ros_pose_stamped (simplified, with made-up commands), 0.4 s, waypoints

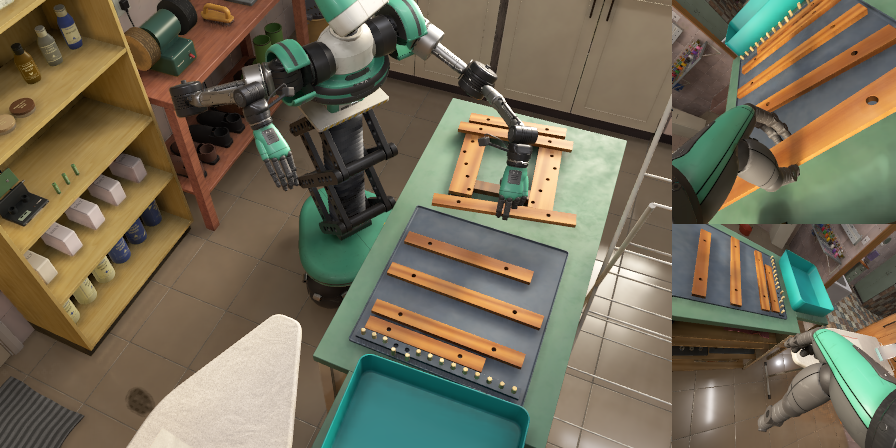R 347 -399 271, 0 0 -100, 100 0 0, 96, tips 15 -12 123, 21 106 124, 4 106 125, -12 107 122, -28 104 102. L 666 126 73, 0 0 -100, -69 73 0, 35, tips 15 -21 124, 23 -70 126, 6 -71 125, -10 -42 56, -22 -42 51. Base. Camera 1449 -828 1449, -56 29 -77, 52 85 -6
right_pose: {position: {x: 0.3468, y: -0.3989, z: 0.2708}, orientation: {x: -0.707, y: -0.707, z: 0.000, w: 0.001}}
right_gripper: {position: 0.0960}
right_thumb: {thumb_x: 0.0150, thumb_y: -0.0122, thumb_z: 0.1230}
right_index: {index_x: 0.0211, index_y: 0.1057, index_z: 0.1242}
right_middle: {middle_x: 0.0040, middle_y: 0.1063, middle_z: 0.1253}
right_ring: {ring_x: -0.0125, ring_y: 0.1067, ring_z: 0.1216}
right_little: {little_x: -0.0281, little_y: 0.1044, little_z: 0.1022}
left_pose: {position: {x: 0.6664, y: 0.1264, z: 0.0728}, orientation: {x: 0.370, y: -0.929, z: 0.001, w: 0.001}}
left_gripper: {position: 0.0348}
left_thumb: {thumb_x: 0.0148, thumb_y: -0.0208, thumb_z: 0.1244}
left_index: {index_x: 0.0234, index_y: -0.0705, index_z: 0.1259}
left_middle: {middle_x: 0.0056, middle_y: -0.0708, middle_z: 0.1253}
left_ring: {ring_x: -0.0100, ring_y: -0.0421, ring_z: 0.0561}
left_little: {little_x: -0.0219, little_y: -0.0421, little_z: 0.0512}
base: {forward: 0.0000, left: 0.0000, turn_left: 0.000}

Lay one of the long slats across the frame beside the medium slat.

right_pose: {position: {x: 0.3463, y: -0.3981, z: 0.2713}, orientation: {x: -0.707, y: -0.707, z: 0.000, w: 0.000}}
right_thumb: {thumb_x: 0.0149, thumb_y: -0.0120, thumb_z: 0.1231}
right_index: {index_x: 0.0211, index_y: 0.1056, index_z: 0.1243}
right_middle: {middle_x: 0.0039, middle_y: 0.1063, middle_z: 0.1253}
right_ring: {ring_x: -0.0126, ring_y: 0.1067, ring_z: 0.1216}
right_little: {little_x: -0.0282, little_y: 0.1043, little_z: 0.1022}
left_pose: {position: {x: 0.5650, y: 0.2393, z: 0.0739}, orientation: {x: 0.356, y: -0.935, z: 0.003, w: 0.001}}
left_gripper: {position: 0.0202}
left_thumb: {thumb_x: 0.0170, thumb_y: -0.0450, thumb_z: 0.1183}
left_index: {index_x: 0.0220, index_y: -0.0570, index_z: 0.1227}
left_middle: {middle_x: 0.0054, middle_y: -0.0605, middle_z: 0.1221}
left_ring: {ring_x: -0.0105, ring_y: -0.0417, ring_z: 0.0566}
left_little: {little_x: -0.0213, little_y: -0.0414, little_z: 0.0516}
